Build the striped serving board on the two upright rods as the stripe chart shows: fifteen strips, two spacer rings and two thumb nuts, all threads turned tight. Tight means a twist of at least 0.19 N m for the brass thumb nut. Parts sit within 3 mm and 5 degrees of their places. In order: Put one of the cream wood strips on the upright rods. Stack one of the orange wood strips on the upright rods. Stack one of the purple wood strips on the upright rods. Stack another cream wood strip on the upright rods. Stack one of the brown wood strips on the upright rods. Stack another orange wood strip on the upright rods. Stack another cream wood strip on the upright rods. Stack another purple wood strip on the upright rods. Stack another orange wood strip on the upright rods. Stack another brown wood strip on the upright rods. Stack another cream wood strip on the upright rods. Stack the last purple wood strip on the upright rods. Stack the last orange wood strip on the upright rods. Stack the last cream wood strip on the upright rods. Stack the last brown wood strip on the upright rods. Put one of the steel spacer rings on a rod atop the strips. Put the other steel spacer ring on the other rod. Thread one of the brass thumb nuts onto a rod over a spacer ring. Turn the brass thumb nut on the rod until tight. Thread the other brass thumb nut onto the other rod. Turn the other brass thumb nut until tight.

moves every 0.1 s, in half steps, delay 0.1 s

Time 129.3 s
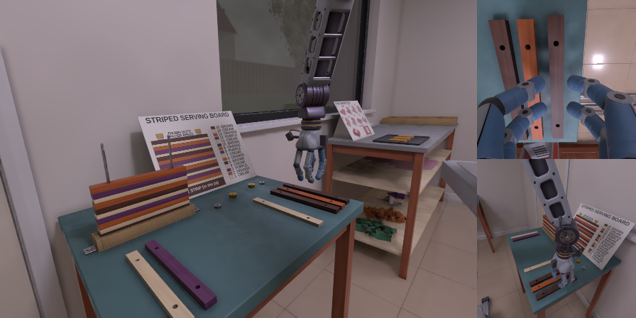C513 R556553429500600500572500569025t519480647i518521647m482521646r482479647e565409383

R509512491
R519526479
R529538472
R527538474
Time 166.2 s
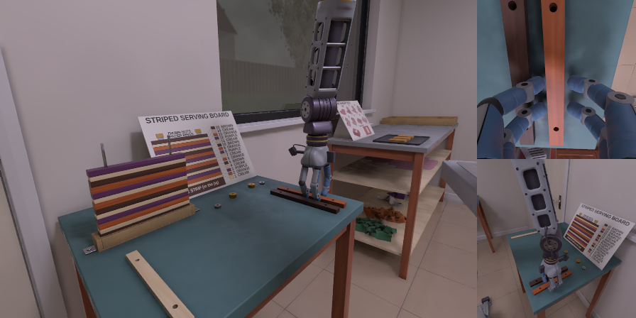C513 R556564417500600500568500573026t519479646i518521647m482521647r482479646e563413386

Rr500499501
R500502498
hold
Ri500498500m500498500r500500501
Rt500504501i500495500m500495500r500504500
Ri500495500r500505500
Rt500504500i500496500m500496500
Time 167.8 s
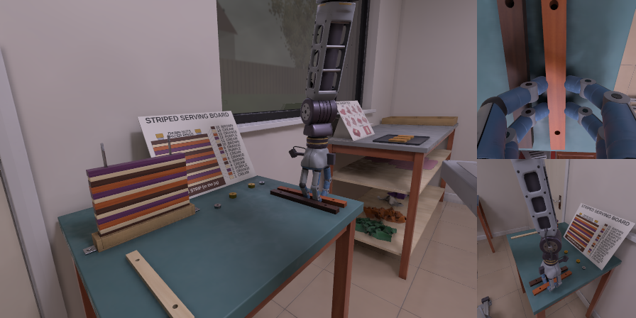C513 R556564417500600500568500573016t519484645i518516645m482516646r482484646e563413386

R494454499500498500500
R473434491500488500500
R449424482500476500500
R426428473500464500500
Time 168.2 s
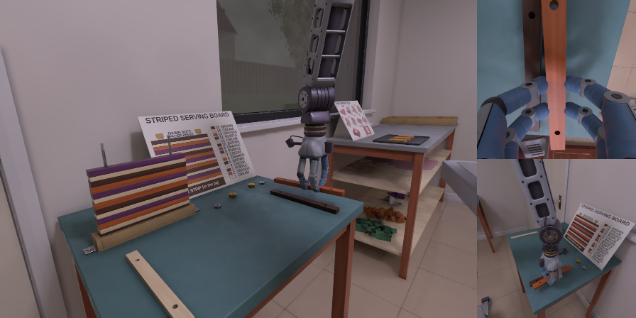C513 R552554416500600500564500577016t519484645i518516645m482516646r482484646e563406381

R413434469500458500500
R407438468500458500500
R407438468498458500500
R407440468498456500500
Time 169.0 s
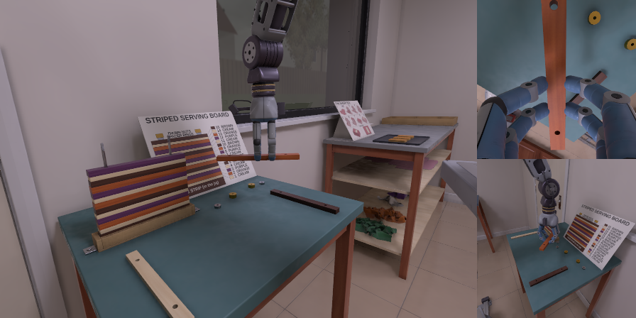C513 R515527402501600501507499600016t519484645i518516645m482516645r482484646e546389357

R407440468498456502500
R407438468498458502500
R407438468498458500500
R405442468500458500500
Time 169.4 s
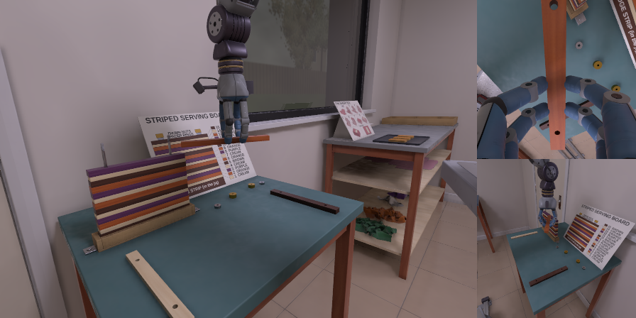C513 R495513395500600500475500597016t519484645i518516645m482516645r482484646e540385346

R403446470500458502500
R400456473498462502500
R394466478498464500500
R389480484500470500500
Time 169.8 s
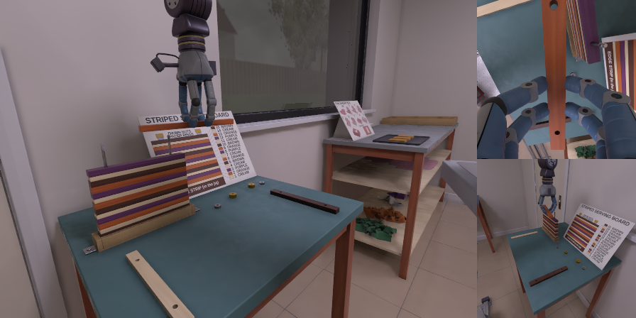C513 R473503389500600500448500585016t519484645i518516645m482516645r482484646e534385340

R388492490500474500500
R396506493500480500500
R413516497500486502500
R445528499500492502500
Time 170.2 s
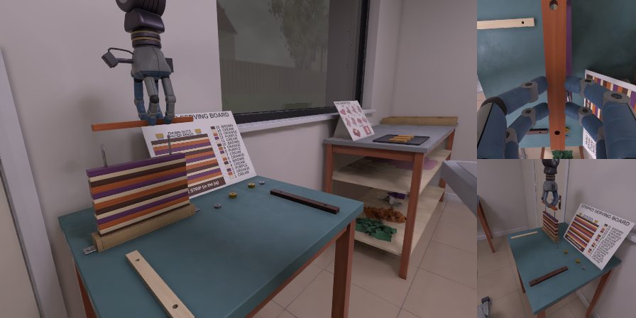C513 R449502387501600500433500574016t519484645i518516645m482516645r482484646e518397340

R478532501
R496520501
hold
hold
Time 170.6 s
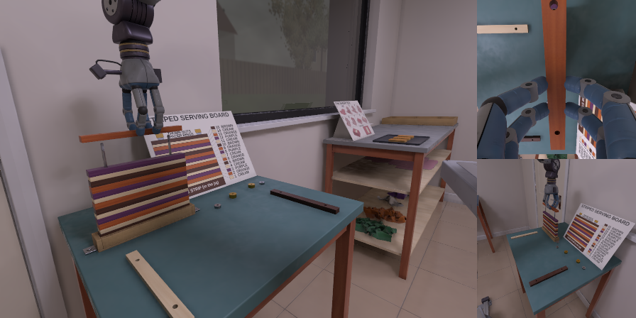C513 R446506387501600500432500573016t519484645i518516645m482516645r482484646e515400341

R500500500
R500502500
R500504500
R500508500
R500510500
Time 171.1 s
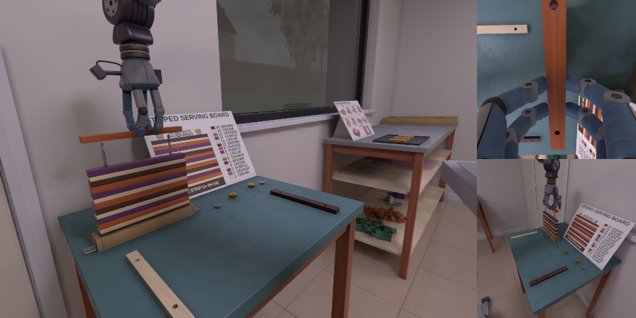C513 R446507387500600500432500573016t519484645i518516645m482516645r482484646e515400341

R502512500
R502510500499500504500
R502510500499500506500
R502510502501500506500
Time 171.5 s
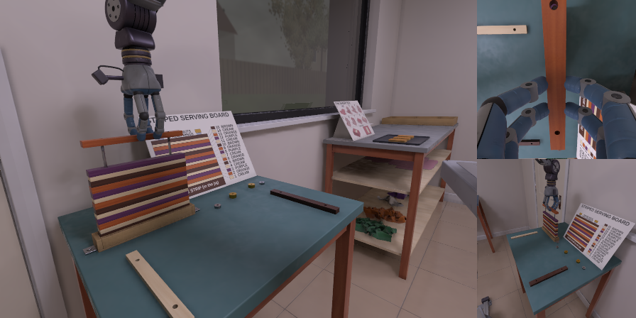C513 R446509387498600500432499573016t519484645i518516645m482516645r482484646e515400342

R502512500
R500510500500500502500
R500512500
R500512500
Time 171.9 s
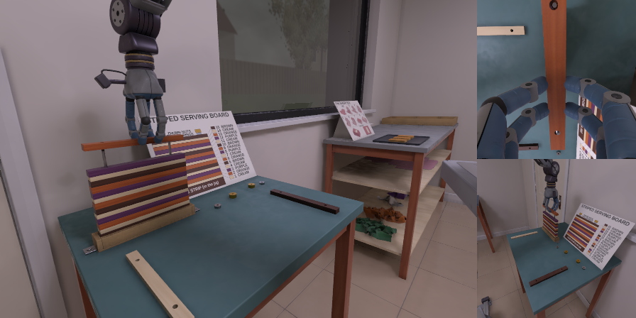C513 R446512387496600500432497573016t519484645i518516645m482516645r482484646e516400342

R500512500
hold
hold
R500500498
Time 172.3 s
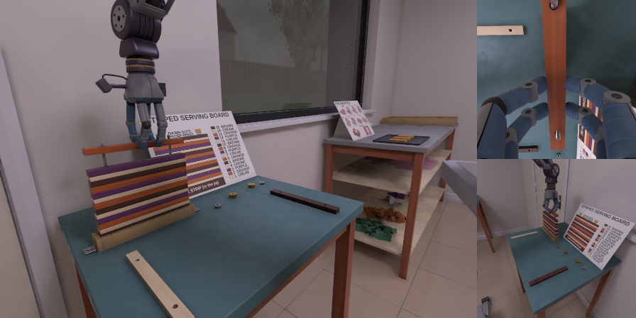C513 R446514387496600500432497573016t519484645i518516645m482516645r482484646e515401343

hold
hold
hold
R498514500499498496500
R498528500499500492500
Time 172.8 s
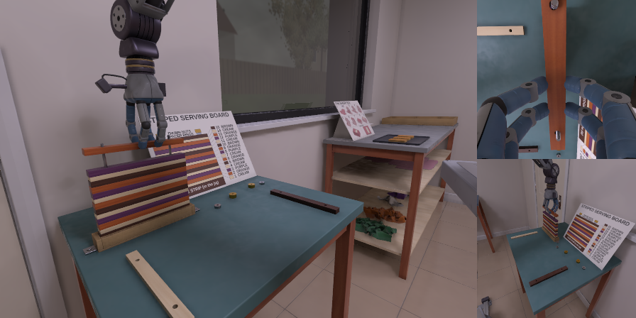C513 R446514387496600500432497573016t519484645i518516645m482516645r482484645e515401342

R498532500499500494500
R500524500
R500520500
R500514500
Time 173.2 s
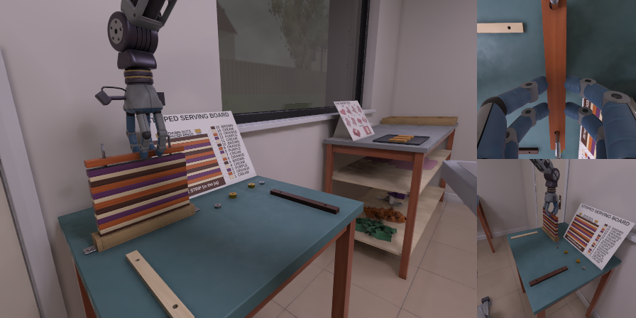C513 R446521387500600500431500573016t519484645i518516645m482516645r482484646e512406344

R500506500
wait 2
Rt500510496i500483494m500483494r500517494
Rt500499500i500499500m500499500r500501500
Ri500501500m500501500r500499500
hold
Rt500500499
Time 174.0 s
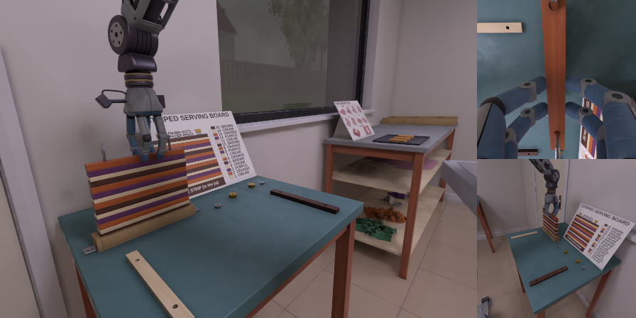C513 R446521387500600500431500573019t519482646i518517646m482517646r482482646e512406344

Rt500499500i500501500m500501500r500500499
R500490500
R500470500
R512454486
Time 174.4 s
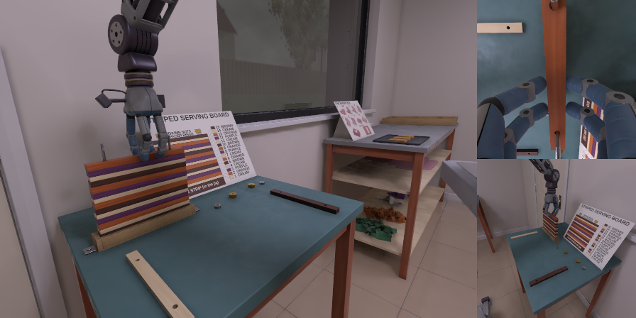C513 R446520387500600500431500573022t519481646i518519646m482519646r482482645e512406344

R535456461500502500500r500499501
R545476440500514500500t500499500i500501500m500501500r500498501
R540508432500534498500m500502500r500498501
R526534434500550498500t500498501i500502501
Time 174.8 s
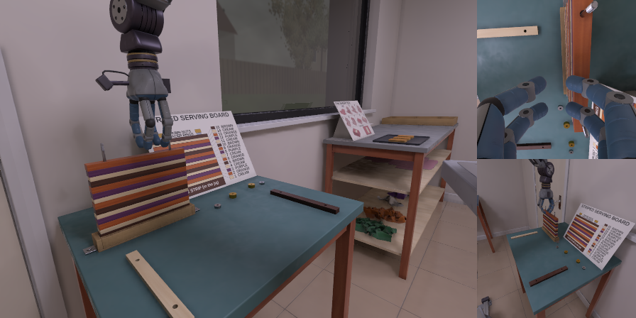C513 R453513378499600500437500578023t519481646i518519646m482519646r482481646e518396339

R514546440500558500500
R509550444500562500500r500499500
R507550447500562498500
R507550447500562498500
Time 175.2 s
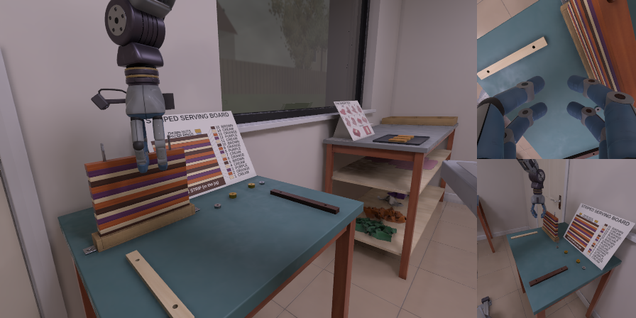C513 R456523365500600500475500597026t519479647i518521647m482521646r482480646e516395333

R507550447500562500500
R505550447500562500500
R505550447500562500500
R507552447500562500500
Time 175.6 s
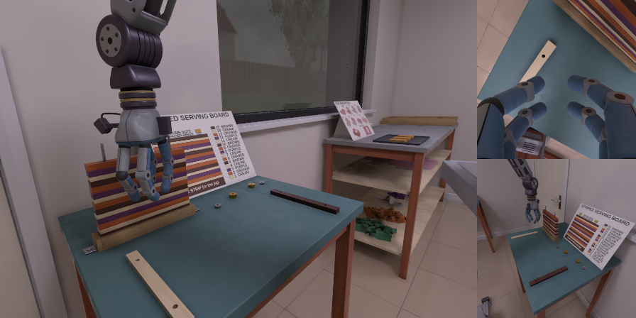C513 R457534353500600500521500598026t519479647i518521647m482521646r482479646e512397330

R507550447502562500500
R505550447502560500500
R505552449500558500500
R505550463500544500500
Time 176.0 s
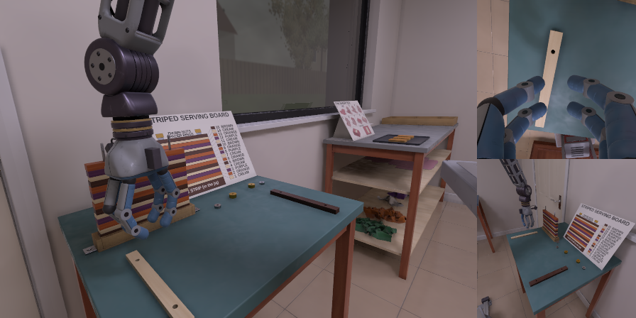C513 R459546341500600500565500576026t519479647i518521647m482521646r482479646e505403324

R503546479500524500500
R503532492
R500516500
hold
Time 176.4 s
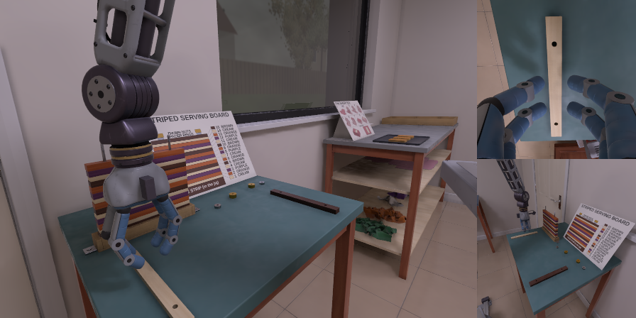C513 R459553338501600500573500568026t519479647i518521647m482521646r482479646e501407324

R500500500
hold
hold
R509512489
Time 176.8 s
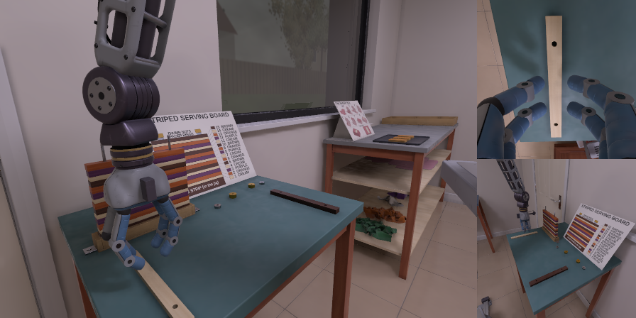C513 R459553338500600500573500569026t519479647i518521647m482521646r482479646e501407324

R519526477
R524536469
R524538469
R517532480
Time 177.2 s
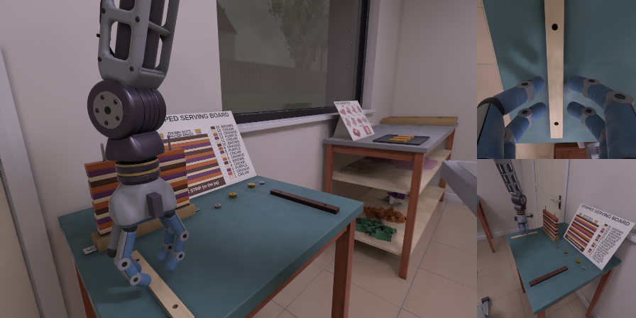C513 R463559333500600500573500569026t519479647i518521647m482521646r482479646e499409323

R511524491
R504518497
R500514498
R500510500
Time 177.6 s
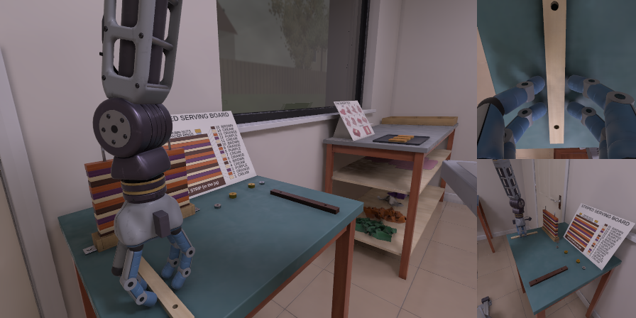C513 R465564331500600500573500569026t519479647i518521647m482521646r482479646e497413322

R500504500
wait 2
Rt500504500i500496500m500498500r500503500
Rt500505500i500495500m500496500r500504500
Rt500505500
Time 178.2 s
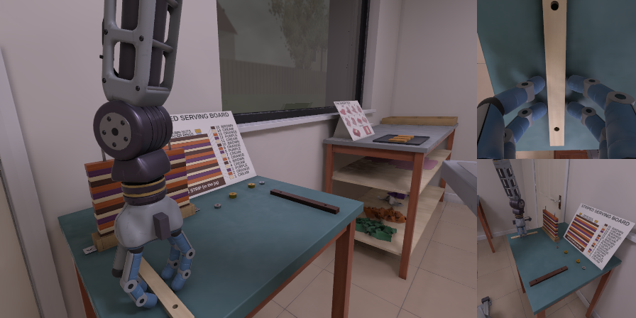C513 R465564331500600500573500569024t519481647i518520647m482520646r482480646e496413322

Ri500496500m500496501r500504501
Rt500504498i500493497m500495498r500505498
Rt500511495i500483493m500485494r500515494
Rt500518492i500475488m500476488r500524488
Rt500518492i500475488m500476488r500525488
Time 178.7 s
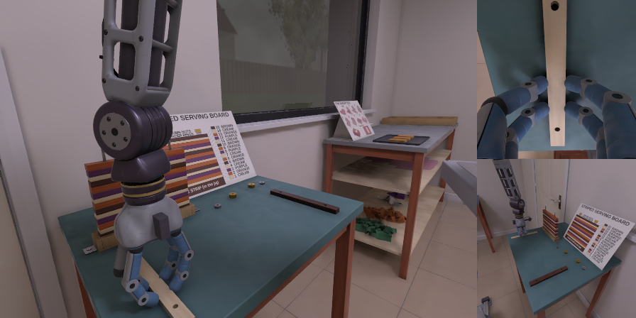C513 R465564331500600500573500569018t519483646i518517646m482517646r482483646e496413322

Rm500476489
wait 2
R502480500
R501454504500498500500
R496428517500484500500
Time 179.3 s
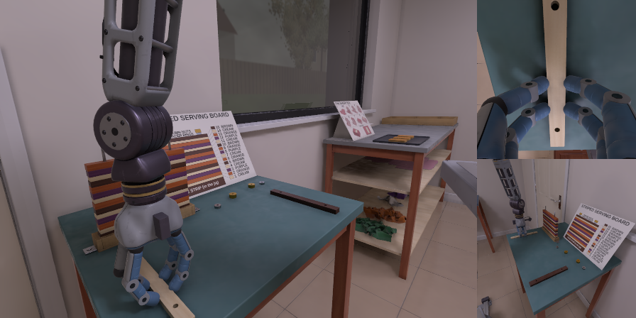C513 R465563331500600500573500569016t519484646i518516646m482516645r482484646e497412322

R492416531500468500500
R488410546500454500500
R485412554500442500500
R484414561500438498500
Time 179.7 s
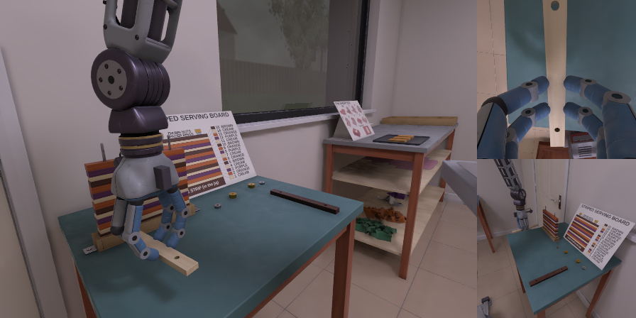C513 R463546337500600500557500582016t519484646i518516646m482516645r482484646e506401323

R484414561500436498500
R484414561498436500500
R484414561498436500500
R484416561500438500500
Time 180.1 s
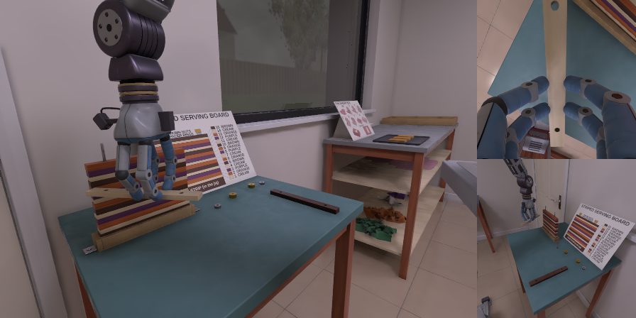C513 R460528350500600500513500599016t519484646i518516646m482516645r482484646e515392326

R484416561500438500500
R480418565500436500500
R475424572500436500500
R468442583500442500500
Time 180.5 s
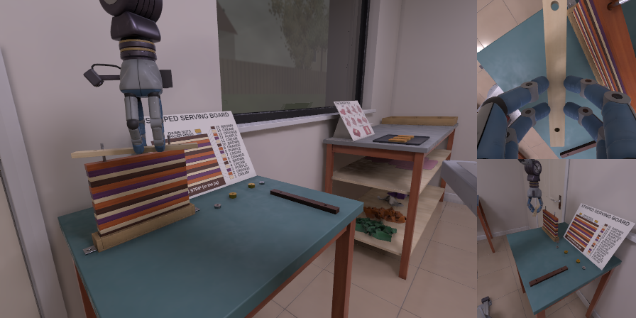C513 R456508365500600500462500592016t519484646i518516646m482516645r482484646e522388331

R463462590500450500500
R459492586500462500500
R463512571500474500500
R475528544500486500500
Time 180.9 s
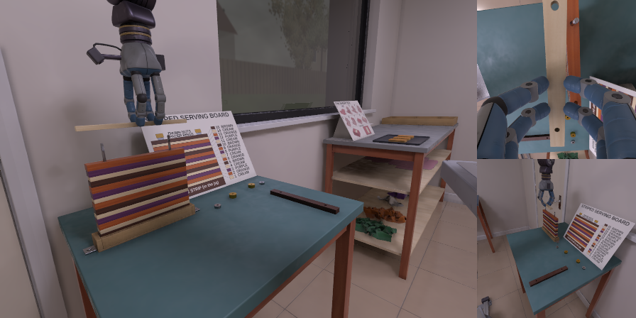C513 R449501381500600500435501576016t519484646i518516646m482516645r482484646e519394337

R492530517
R498520502
hold
R500502498502500502500
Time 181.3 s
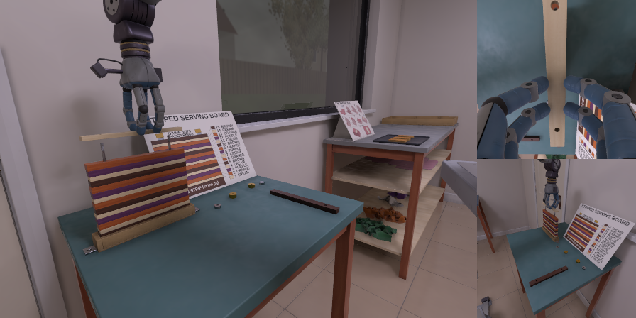C513 R446506387501600499431501572016t519484646i518516646m482516645r482484646e516400342

R500500500
hold
hold
hold
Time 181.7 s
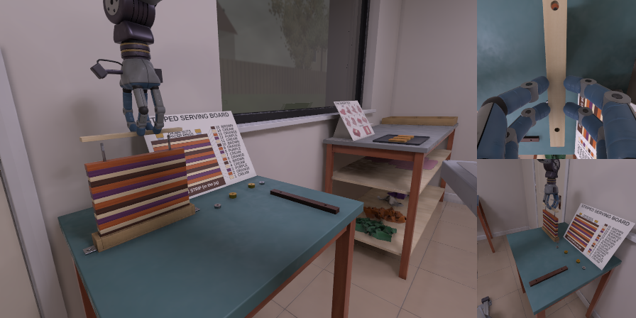C513 R446506387500600500431500572016t519484646i518516646m482516645r482484646e516399341

R500502500
R500504500
R500506500
R500508500
R500510500
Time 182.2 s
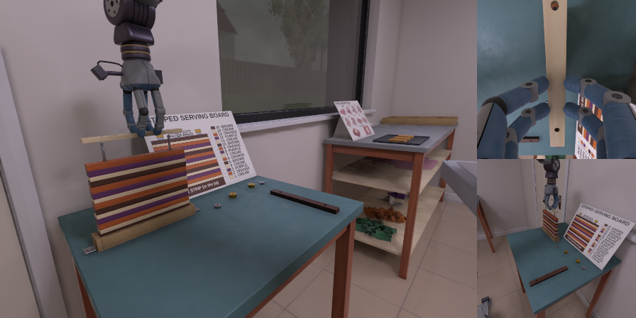C513 R446507387500600500431500572016t519484646i518516646m482516645r482484646e516400341

R500512500496500499500
R500512502492500499500
R499510504490500501500
R500510502492500501500
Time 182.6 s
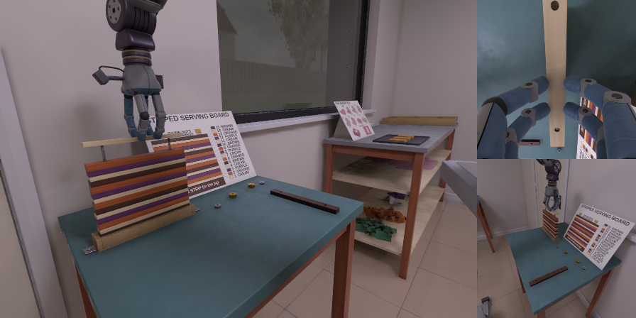C513 R446510387500600496431503572016t519484646i518516646m482516645r482484646e515402344

R500512500
R500512500
R500512500
R500512500
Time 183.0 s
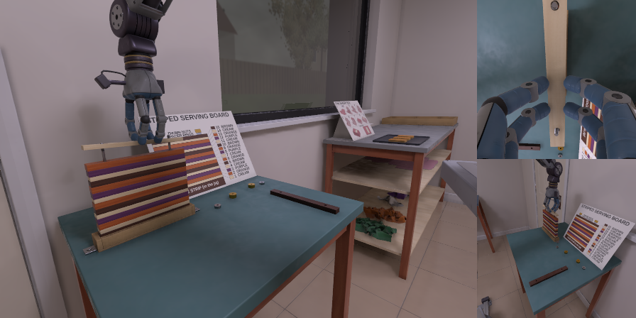C513 R446512387500600494431504572016t519484646i518516646m482516645r482484646e514404345

R500510500
R500508500
hold
hold
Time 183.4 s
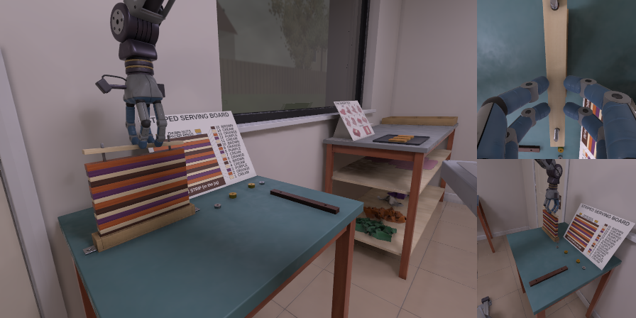C513 R446514387500600494431504572016t519484646i518516646m482516645r482484646e513405345

hold
R500510498506500499500
R499518496512500500500
R499518496510500501500
R502514498
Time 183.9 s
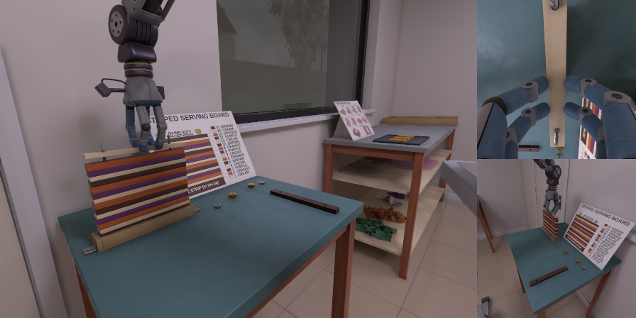C513 R446517387500600499431501572016t519484646i518516646m482516645r482484646e513404343

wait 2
R500502500
hold
Rt500513495i500482493m500482493r500519492
Rt500504499i500494498m500494498r500507498
Rt500499500i500501500m500500501r500500501
Rm500501500r500499500
Rt500499500
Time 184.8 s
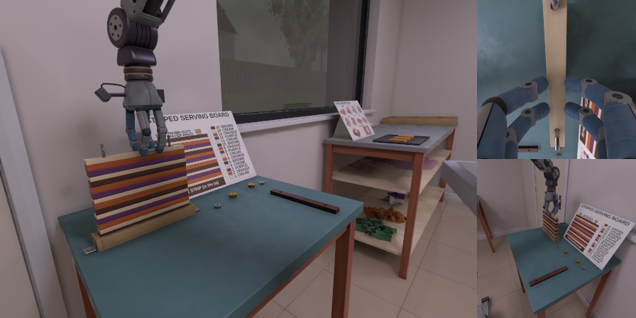C513 R446518387500600500431500572019t519483646i518518646m482518646r482483646e513404343

Ri500500499m500500499r500499499
R500498500t500499500i500501500m500501500
R500478500m500501500
R505458495
